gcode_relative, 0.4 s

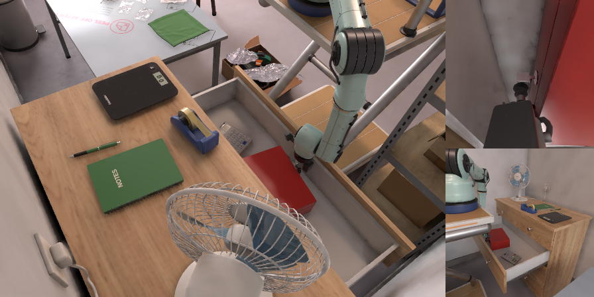R 472 265 40, -3 3 -100, 99 12 -3, 40. Camera 1136 644 1127, -36 -46 -81, -83 56 6

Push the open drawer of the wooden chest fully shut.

G91 G1 X1.2 Y4.6 Z1.3
